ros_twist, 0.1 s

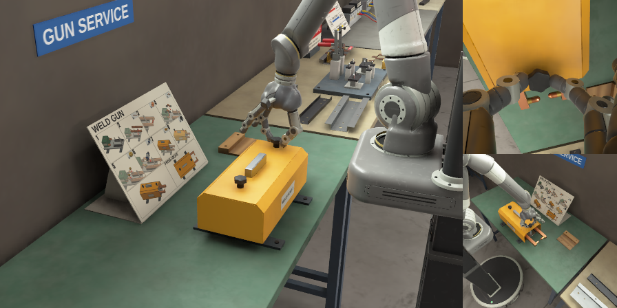R 418 -178 175, 11 -4 -99, 94 -32 11, 25, tips 0 -26 175, 30 101 174, 0 22 177, -30 103 173. Base. Camera 20 1340 851, 30 -85 -42, -94 -34 0

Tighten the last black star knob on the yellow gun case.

twist: {linear: {x: -0.004, y: 0.001, z: -0.001}, angular: {x: 0.00, y: 0.00, z: -1.52}}
gripper: {position: 0.011}
thumb: {thumb_x: 0.000, thumb_y: 0.000, thumb_z: 0.000}
index: {index_x: 0.000, index_y: 0.000, index_z: 0.000}
middle: {middle_x: 0.000, middle_y: 0.000, middle_z: 0.000}
ring: {ring_x: 0.000, ring_y: 0.000, ring_z: 0.000}
cmd_vel: {linear: {x: 0.000, y: 0.000}, angular: {z: 0.00}}
